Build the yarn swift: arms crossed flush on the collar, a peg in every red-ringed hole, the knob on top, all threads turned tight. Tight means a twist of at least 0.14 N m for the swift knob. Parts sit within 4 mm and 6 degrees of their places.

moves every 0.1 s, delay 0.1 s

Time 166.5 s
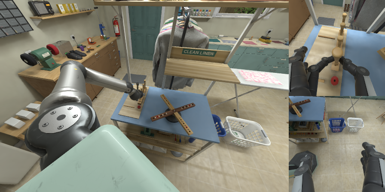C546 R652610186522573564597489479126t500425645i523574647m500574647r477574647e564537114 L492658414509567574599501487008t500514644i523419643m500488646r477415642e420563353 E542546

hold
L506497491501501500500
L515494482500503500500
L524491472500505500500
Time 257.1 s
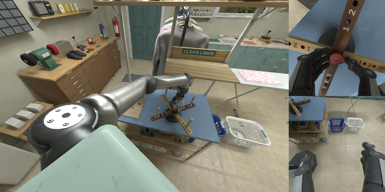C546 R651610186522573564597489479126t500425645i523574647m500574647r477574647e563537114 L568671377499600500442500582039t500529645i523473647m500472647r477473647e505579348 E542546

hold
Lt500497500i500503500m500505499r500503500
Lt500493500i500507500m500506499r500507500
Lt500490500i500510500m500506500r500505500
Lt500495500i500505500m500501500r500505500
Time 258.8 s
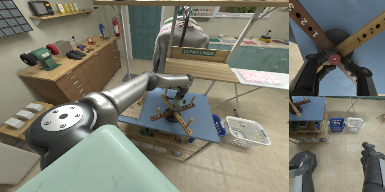C546 R651610186522573564597489479126t500425645i523574647m500574647r477574647e563537113 L569671377500600500546500589027t500518643i523492643m500473647r477492642e506574349 E542546

L497499497500553500500t500485494i500498500m500520494
L497499498500553500500t500486495i500498501m500519495r500497501
L497499498500553501500t500487495m500518495
L496499499500553501500i500498501
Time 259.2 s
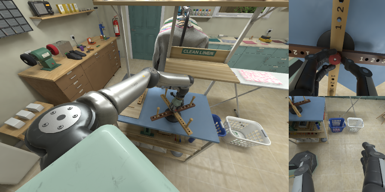C546 R651610186522573564597489479126t500425645i523574647m500574647r477574647e562537114 L569671377500600500596500529028t500519644i523491643m500473647r477490643e507570349 E542546

L496499500500552500500m500517496r500498501
L496499500500553500500t500488496
L496499501500553500500
L496499501500553500500m500516496
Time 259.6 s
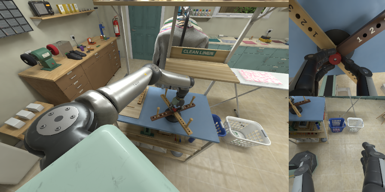C546 R651610186522573564597489479126t500425645i523574647m500574647r477574647e563537114 L569671376500600500588500452028t500519644i523489644m500473647r477489644e508565350 E542546

L496500501500553501500t500488496m500515496r500499500
L496499500500553501500t500487496i500501500m500515496r500501500
L496499501500541500500t500489496m500514496r500500501
L496499501500521500500i500500501m500513497r500499501
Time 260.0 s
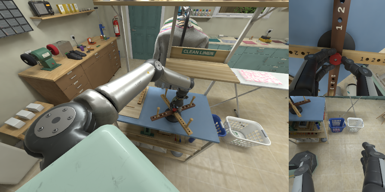C546 R651610186522573564597489479126t500425645i523574647m500574647r477574647e563537114 L569671376500600500531500405026t500519645i523489644m500475647r477489644e510559349 E542546

Lt500490497i500499501m500511497
L497500501t500491497i500498501r500498500
Lt500492497m500511497
Lt500493498i500498501m500510498
Lt500494498r500498501
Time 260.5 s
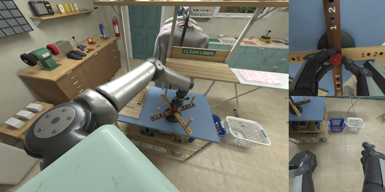C546 R651610186522573564597489479126t500425645i523574647m500574647r477574647e563537114 L569671376500600500521501402028t500520645i523488645m500475648r477487645e510558349 E542546

Lt500493498i500499500m500511497
Lt500492498
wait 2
Lt500496499m500505499
Lt500500499m500500501
Lt500501500m500499500
Li500499500r500499500
Lt500501500i500498500m500499499r500498500
Li500497500m500498500r500497500
Lt500505499i500494500m500495499r500494500
L498499500t500508500i500488501m500493500r500489501
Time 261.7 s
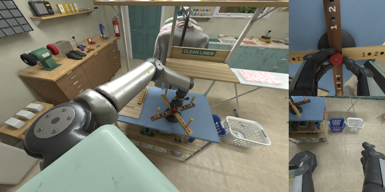C546 R651609186522573564597489479126t500425645i523574647m500574647r477574647e563537114 L569671376500600500520501402033t500524645i523485645m500473647r477484645e510558349 E542546

Lt500513499i500485501m500491499r500486501
Lt500512500i500484501m500490500r500485501
Lt500511500i500486501m500490500r500486501
Lm500494500
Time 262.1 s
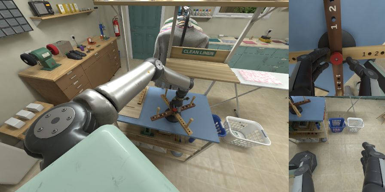C546 R651609186522573564597489479126t500425645i523574647m500574647r477574647e563537114 L569671376499600500520501402054t500535645i523470646m500463647r477469647e510558349 E542546

Lt500504500m500498500r500495500
Lm500501500
L499494500m500502500
L499484500
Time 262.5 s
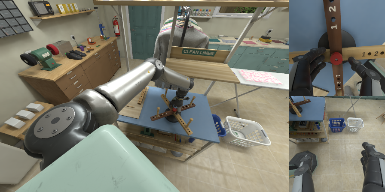C546 R651609186522573564597489479126t500425645i523574647m500574647r477574647e563537114 L569671376499600500520501402062t500540645i523463647m500460647r477463647e510558349 E542546

L498472500
L498462499
L498457499
L497456498
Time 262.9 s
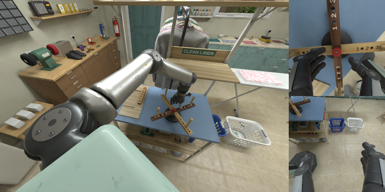C546 R651609186522573564597489479126t500425645i523574647m500574647r477574647e563537114 L569658376500600501520501402061t500540645i523463647m500461647r477463647e507550350 E542546

L495457495499500500500
L490458491
L484463486
L479469481
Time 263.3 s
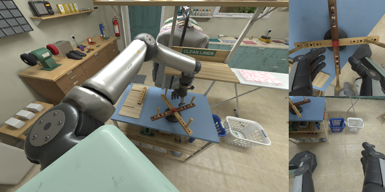C546 R651610186522573564597489479126t500425645i523574647m500574647r477574647e563537114 L566639374500600501520501402061t500540645i523463647m500461647r477463647e501537352 E542546

L478476481
L482485485
L489491490
hold
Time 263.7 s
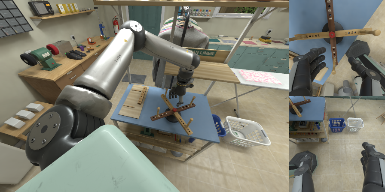C546 R651609186522573565597489479126t500425645i523574647m500574647r477574647e563537114 L559630366500600501520501402061t500540645i523463647m500461647r477463647e491528354 E542546

hold
hold
hold
hold
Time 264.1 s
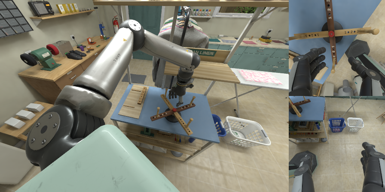C546 R651610186522573564597489479126t500425645i523574647m500574647r477574647e563537114 L558630366500600500520500402061t500540645i523463647m500461647r477463647e490527354 E542546

hold
hold
hold
hold
hold
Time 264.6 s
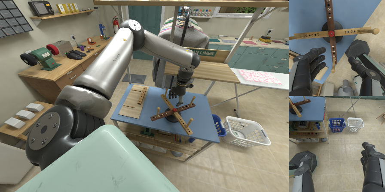C546 R651609186522573564597489479126t500425645i523574647m500574647r477574647e563537114 L558630366500600500520500402061t500540645i523463647m500461647r477463647e490527354 E542546

hold
hold
hold
hold
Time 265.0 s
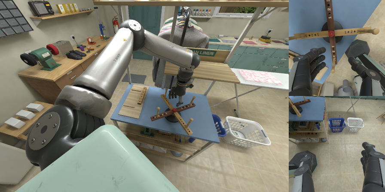C546 R651609186522573564597489479126t500425645i523574647m500574647r477574647e563537114 L558630366500600500520500402061t500540645i523463647m500461647r477463647e490527354 E542546

hold
hold
